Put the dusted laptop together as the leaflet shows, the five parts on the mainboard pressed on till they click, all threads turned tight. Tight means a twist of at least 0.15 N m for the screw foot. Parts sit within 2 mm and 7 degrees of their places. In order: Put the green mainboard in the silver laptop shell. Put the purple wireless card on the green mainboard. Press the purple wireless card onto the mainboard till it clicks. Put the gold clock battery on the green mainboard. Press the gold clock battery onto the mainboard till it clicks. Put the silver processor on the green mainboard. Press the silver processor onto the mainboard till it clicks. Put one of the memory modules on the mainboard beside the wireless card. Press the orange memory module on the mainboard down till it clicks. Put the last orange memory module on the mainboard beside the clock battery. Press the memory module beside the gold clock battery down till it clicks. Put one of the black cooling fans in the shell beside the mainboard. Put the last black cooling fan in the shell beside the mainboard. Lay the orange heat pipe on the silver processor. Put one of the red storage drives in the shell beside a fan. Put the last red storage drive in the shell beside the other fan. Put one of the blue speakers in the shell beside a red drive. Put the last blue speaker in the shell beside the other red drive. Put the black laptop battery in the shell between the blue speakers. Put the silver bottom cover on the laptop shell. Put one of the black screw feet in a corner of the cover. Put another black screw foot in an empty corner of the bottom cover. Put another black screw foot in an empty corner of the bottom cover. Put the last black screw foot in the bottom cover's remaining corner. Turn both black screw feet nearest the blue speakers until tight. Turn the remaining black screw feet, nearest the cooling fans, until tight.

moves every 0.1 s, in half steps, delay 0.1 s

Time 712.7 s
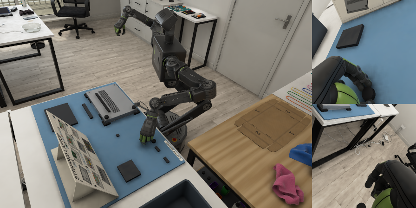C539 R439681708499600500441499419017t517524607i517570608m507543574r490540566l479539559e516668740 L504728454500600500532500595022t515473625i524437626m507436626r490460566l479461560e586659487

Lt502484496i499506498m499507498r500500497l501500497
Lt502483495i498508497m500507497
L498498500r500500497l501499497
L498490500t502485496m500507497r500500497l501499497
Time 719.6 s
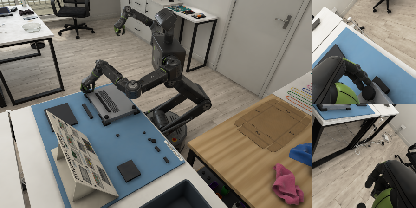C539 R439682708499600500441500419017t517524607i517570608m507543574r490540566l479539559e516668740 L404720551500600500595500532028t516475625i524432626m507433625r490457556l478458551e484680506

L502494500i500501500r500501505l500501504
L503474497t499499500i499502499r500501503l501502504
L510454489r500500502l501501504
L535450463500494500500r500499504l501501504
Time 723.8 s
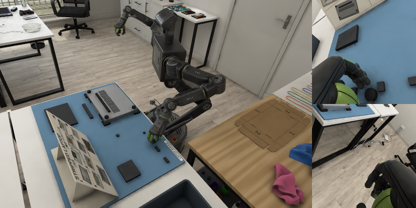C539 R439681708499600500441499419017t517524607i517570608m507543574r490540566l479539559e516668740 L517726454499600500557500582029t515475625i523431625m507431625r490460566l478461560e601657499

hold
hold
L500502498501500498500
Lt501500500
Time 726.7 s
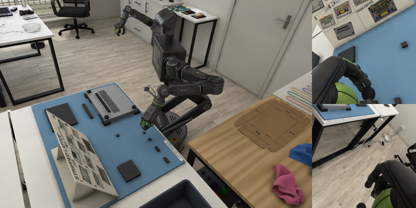C539 R439681708499600500441499419017t517524607i517570608m507543574r490540566l479539559e516668740 L503709464500600500564500577018t515470625i524437625m507438625r490458557l479459552e595656494

L388500575502520500500r500498499l500499499
L388500575500520500500
L388500575500520500500
L390500575500520502500
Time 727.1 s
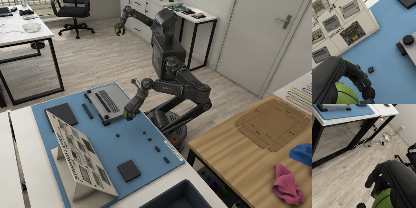C539 R439681708499600500441500419017t517524607i517570608m507543574r490540566l479539559e516668740 L479709481501600500575499566018t515470625i524437625m507438625r490457556l478458551e573662480

L393500578500520502500
L402500589500522500500e372534489
L415500602500524500500e375524502
L434500614500524500500
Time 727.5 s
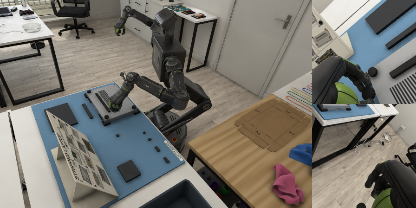C539 R439681708499600500441500419017t517524607i517570608m507543574r490540566l479539559e516668740 L457709499500600500584499554018t515470625i524437625m507438625r490457556l478458551e545671475

L453500622500524502500
L470500628500524502500
L481500630500524500500
L487500630500524500500e401508542
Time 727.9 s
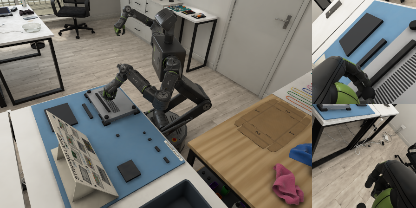C539 R439682708499600500441500419017t517524607i517570608m507543574r490540566l479539559e516668740 L446709525500600500593500538018t515470625i524437625m507438625r490457556l478458551e522675479

L490498632500524500500e402504547
L492498631502524500500e401504560
L493502629502524500500e405506569
L495510620502522500500e416510573
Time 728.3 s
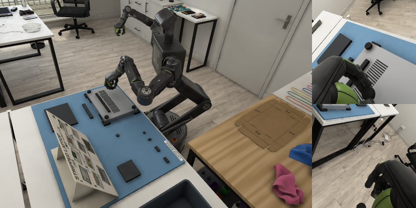C539 R439682709499600500441500419017t517524607i517570608m507543574r490540566l479539559e516668740 L444709554500600500598500520018t515470625i524437625m507438625r490457556l478458551e500677490

L495518604502518500500e433514567
L497532566500512502500e462518542
L501536529500506502500e487520522
L501524506
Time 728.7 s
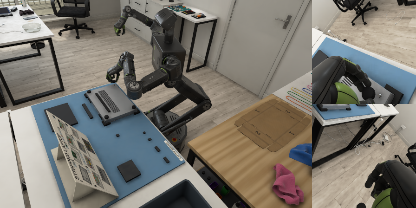C539 R439682709499600500441500419017t517524607i517570608m507543574r490540566l479539559e516668740 L443713576500600500600500507018t515470625i524437625m507438625r490457556l478458551e486679504

hold
hold
hold
hold
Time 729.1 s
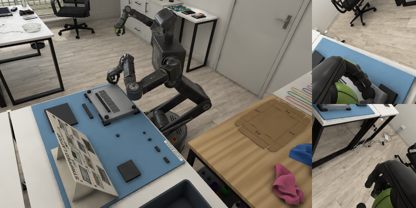C539 R439682708499600500441500419017t517524607i517570608m507543574r490540566l479539559e516668740 L443716577500600500600500506018t515470625i524437625m507438625r490457556l478458551e486681504

Lt500486496i499508498
L503498497
hold
hold
hold
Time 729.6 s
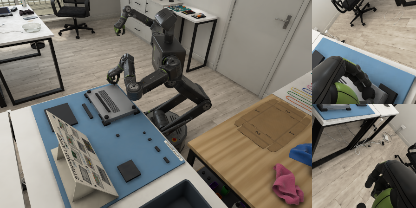C539 R439682708499600500441500419017t517524607i517570608m507543574r490540566l479539559e516668740 L443716577500600500600500506018t514471625i524437625m507438625r490457556l478458551e486681504

L501504498
L500508498
L500506498500502498500
hold
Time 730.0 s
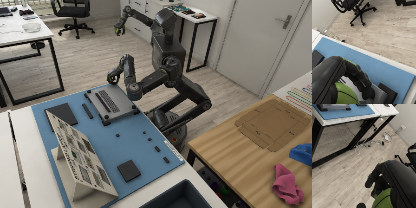C539 R439682708499600500441500419017t517524607i517570608m507543574r490540566l479539559e516668740 L443717577500600500600500506018t514471625i524437625m507438625r490457556l478458551e486682504

L502498500500500500500
hold
hold
L500504498500500502500
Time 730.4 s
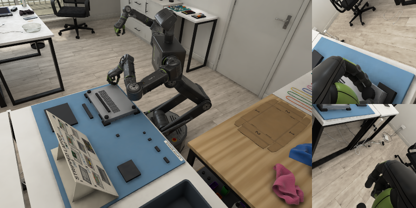C539 R439682709499600500441500419017t517524607i517570608m507543574r490540566l479539559e516668740 L443717577501600500600499506018t514471625i524437625m507438625r490457556l478458551e486682504

L497508497
L499510496
L500510498
hold
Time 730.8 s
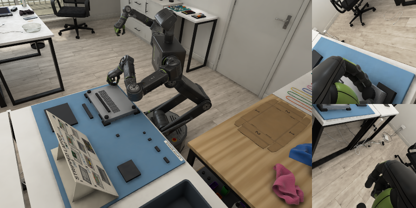C539 R439682708499600500441500419017t517524607i517570608m507543574r490540566l479539559e516668740 L443720577500600500600500506018t514471625i524437625m507438625r490457556l478458551e486683504

hold
Lt502489497i499505498m500505498
Lt501496499i500502499m500502499
Lt500501500i500499500m500499500
Lt500503500i500497500m500497500
Lt500504500i500495500m500495500
Lt500503500
Li500498500r500501502l500501501
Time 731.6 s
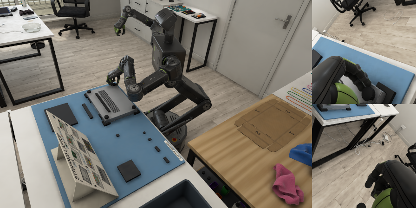C539 R439682708499600500441500419017t517524607i517570608m507543574r490540566l479539559e516668740 L443720577500600500600500506024t514474625i524435625m507435625r490457556l478458551e486684504

Lt501500499r500504504l501503503
L501496498t501499499r500501505l501502505
L501484498t501499500r500501503
L500472498r500500506l500500502
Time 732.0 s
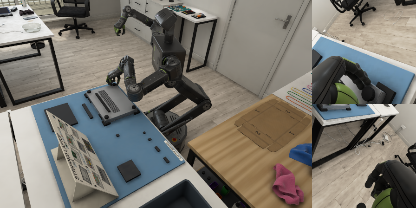C539 R439682708499600500441500419017t517524607i517570608m507543574r490540566l479539559e516668740 L443720577500600500600500506028t514475624i524433625m507433625r490459559l479461554e486684504

L500468500l500499503
L502472500t500499500r500501504
L502482500r500500502
Ll500500501
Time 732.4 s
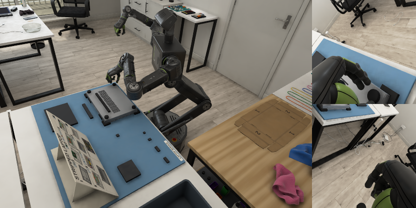C539 R439682709499600500441500419017t517524607i517570608m507543574r490540566l479539559e516668740 L443714577500600500600500506027t515475625i524433625m507433625r490460565l478460558e485680504

hold
Ll500501501
B500500501
B497501509
Ll501500501 B491503525
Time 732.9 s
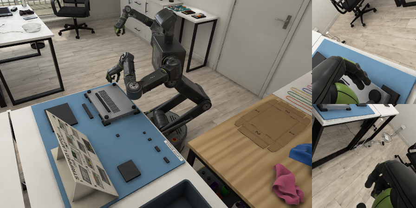C539 R438682708499600500442500419017t517524607i517570608m507543574r490540566l479539559e515668740 L444713576500600500600500507027t515474624i524433625m507433625r490460566l478461559e487680504

B484506542
B478507555
B475508563
B474508565
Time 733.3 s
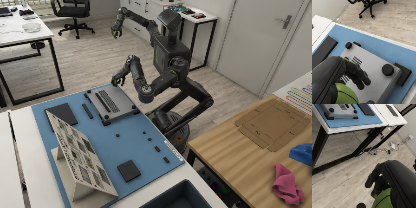C539 R434681690499600500455500411017t517524607i517570608m507543574r490540566l479539559e504668734 L459713561500600500598500522027t515474624i524433625m507433625r490460566l479461560e513680496

B476507562
B479506554
B485505541
B491503524
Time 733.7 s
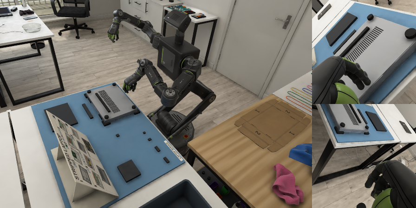C539 R432682673499600500469499405017t517524607i517570608m507543574r490540566l479539559e496668728 L477713549500600500593500536027t515474624i524433625m507433625r490460566l479461560e536680493

hold
hold
hold
hold
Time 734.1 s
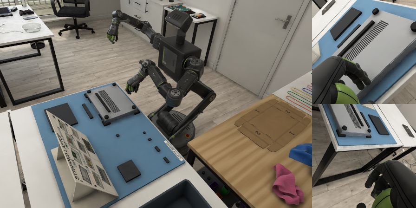C539 R431682670500600500472500404017t517524607i517570608m507543574r490540566l479539559e493668725 L479713547500600500592500539027t515474624i524433625m507433625r490460566l479461560e544680493

hold
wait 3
Ri500501501
Rt501496507i500506509m499500508
Rt501484516i501519517m498507528
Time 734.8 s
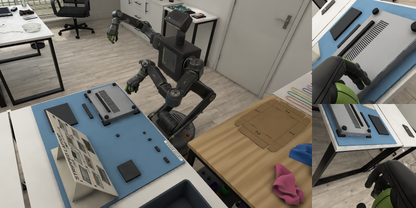C539 R432682670499600500472500404017t517524607i517570608m507543574r490540566l479539559e493668725 L479713547500600500592500539027t515474624i524433625m507433625r490460566l479461560e544680493

Rt499472517i504529515m499533546
Rt499469509i504526507m500557541
Rt498479501i506513501m501550522
Rt498490498i504507499m502534504
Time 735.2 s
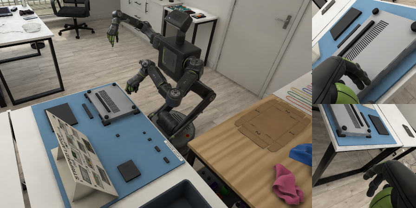C539 R432682670499600500472500404072t517498625i520599626m504572621r490540566l479539559e493668725 L479713547500600500592500539027t515474624i524433625m507433625r490460566l479461560e544680493

Rm501514499
hold
Rt500499500
hold
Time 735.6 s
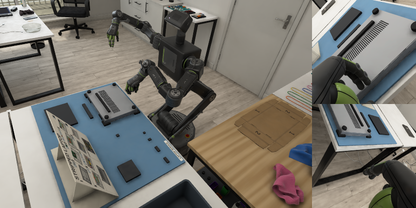C539 R432682670499600500472500404096t515488623i523604625m506606625r490540566l479539559e493668725 L479713547500600500592500539027t515474624i524433625m507433625r490460566l479461560e544680493

hold
R505504478500494500500t500511501i500494500m500493500 L505498478500508500500t500502500i500498500m499497500
R508510455500488500500t500512501i500488500m500487500 L508496453500516500500
R511518425500480500500t500513500i500488500m500487500 L513496423500524500500
R514526402500474500500t500512500i500488500m500487500 L517496406502532500500
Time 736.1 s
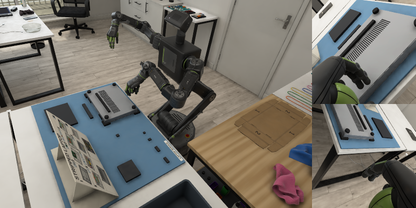C539 R432683663499600500477500403083t515498624i523595625m506597625r490540566l479539559e492668725 L480713541500600500595500531030t515476624i524431625m506430625r490460566l479461560e549680490

R515530390500470500500t500513500i500487500m500488500 L517498397502534501500
R516532383500468500500t500514500i500487500m500488500 L515500404500532502500
R516534383500466500500t500512500i500488500m500488500 L512508429498524500500
R516534383498466500500t500510500i500488500m500488500 L508512457500516500500
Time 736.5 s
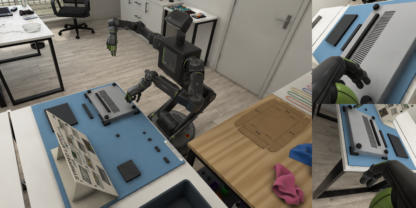C539 R435690639500600500501500400053t515513624i523580625m506582625r490540566l479539559e480666718 L483713520500600500600500508031t515476624i524431625m506430625r490460566l479461560e571679483

R516534383498468500500t500509500i500495500m500490500 L503510479
R516532383498468500500t500502500i500495500m500496500
R516532383500468500500t500502500m500497500e426500413 Le500502500
R516534383500468500500t500499500i500499500m500499500e434500402 Le500496500
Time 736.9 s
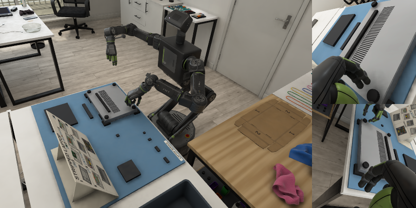C539 R438699610500600500528500404035t515521624i523570625m506571625r490540566l479539559e459666699 L484715516500600500600500503031t515476624i524431625m506430625r490460566l479461560e576680482

R516532383498466500500t500505499i500498499m500497499r500500499l500500499e440506395
R516534385498468500500t500501500i500499500m501500500r500500501l501500500e448512391
R516534394499470502500t500505500i500497500m500498500r500500499l500500499e459512395
R514536409499474502500t500501500i500501500m500500501r500500501l500500501
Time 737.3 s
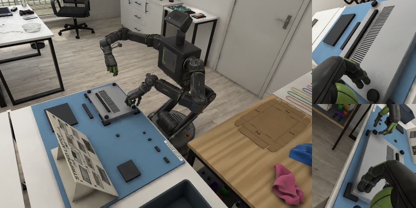C539 R441706588500600500548500412031t515524624i523569625m507570625r490540566l479539559e449667681 L484715516500600500600500503031t515476624i524431625m506430625r490460566l479461560e576679482

R509536440498484500500t501506499i500498499m500497499r500501499l500500499
R506532472498492500500t500498500i500502500m500501500r500500501l500500501
R503518493
Rm500502501
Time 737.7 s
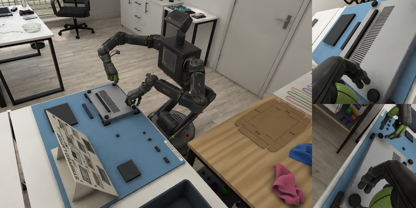C539 R442714576500600500558500419027t515526624i523569625m506568625r490540565l479539559e445671667 L484715516500600500600500503031t515476624i524431625m506430625r490460566l479461560e576679482

R500498502
hold
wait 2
R503496503
L501498504
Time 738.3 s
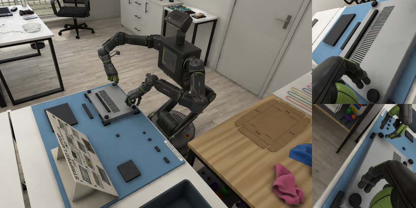C539 R442714576500600499558499418031t515524624i523570625m506570625r490540566l478539560e445671666 L484715516500600501600500503031t515476624i524431625m506430625r490460566l479461560e576679482

R503496503
hold
L502498501
hold
Le501486498
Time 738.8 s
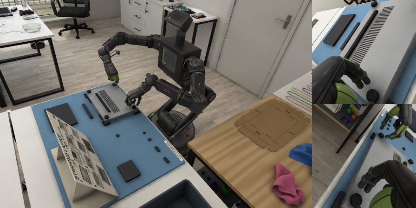C539 R443714577500600499558499418031t515524624i523570625m506570625r490540566l478539560e445671667 L484715517500600501600500503031t515476624i524431625m506430625r490460566l479461560e576679482

Le505468495
Le505458495
L500496502e500462498
Le500462498
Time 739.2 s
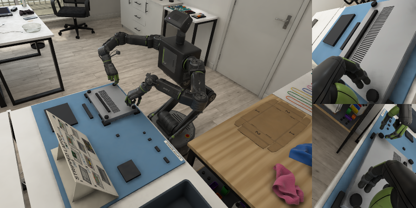C539 R443714577500600499558499418031t515524624i523570625m506570625r490540566l478539560e445671667 L484715517500600500600500503031t515476624i524431625m506430625r490460566l479461560e576674481

Re500504498 Le502458500
Re500506498 Le502458500
Le502464500
hold
